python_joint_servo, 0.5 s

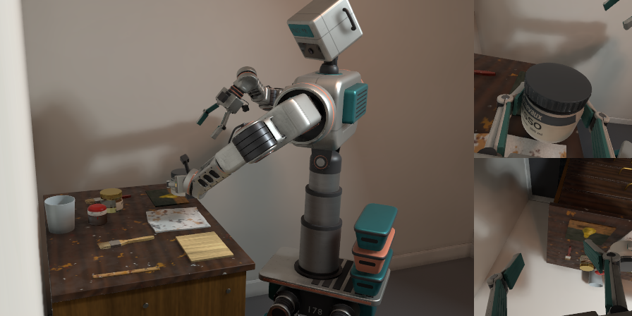R joints 78 16 -67 117 -163 113 168, 524 41 1097, 51 36 -78, -82 49 -31, 106. L joints 54 91 -92 119 19 24 -149, 475 328 953, 62 -73 -29, -76 -64 0, 85. Torso joints 324. Camera -426 1910 1547, 38 -89 -26, -91 -40 2
right.servo_j([1.354, 0.288, -1.168, 2.049, -2.847, 1.969, 2.939])
right.gripper.move(0.106)
left.servo_j([0.941, 1.585, -1.612, 2.083, 0.339, 0.427, -2.601])
left.gripper.move(0.085)
torso.move(0.324)

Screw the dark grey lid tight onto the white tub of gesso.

right.servo_j([1.351, 0.327, -1.183, 2.100, -2.863, 1.919, 2.987])
left.servo_j([0.985, 1.752, -1.738, 1.908, 0.228, 0.742, -2.634])
left.gripper.move(0.077)
torso.move(0.325)
